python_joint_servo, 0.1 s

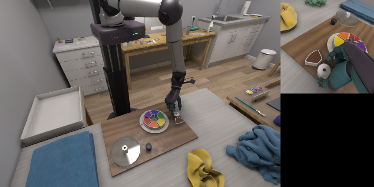R joints -23 94 20 79 80 -60 22, 499 170 51, 40 8 -91, 19 -98 -1, 33, tips 15 14 124, 15 80 125, 6 43 74, -10 40 66, -21 39 60. Torso joints 950. Base. Camera 849 -267 638, -68 36 -64, 50 87 -3
arm.servo_j([-0.395, 1.636, 0.348, 1.378, 1.391, -1.056, 0.386])
arm.gripper.move(0.033)
arm.move_thumb(0.015, 0.014, 0.124)
arm.move_index(0.015, 0.080, 0.125)
arm.move_middle(0.006, 0.043, 0.074)
arm.move_ring(-0.010, 0.040, 0.066)
arm.move_little(-0.021, 0.039, 0.060)
torso.move(0.950)
base.move(0.000, 0.000, 0.000)

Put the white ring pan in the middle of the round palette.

arm.servo_j([-0.404, 1.667, 0.341, 1.348, 1.383, -1.055, 0.395])
arm.gripper.move(0.030)
arm.move_thumb(0.015, 0.018, 0.124)
arm.move_index(0.015, 0.076, 0.125)
arm.move_ring(-0.010, 0.040, 0.065)
arm.move_little(-0.021, 0.039, 0.059)
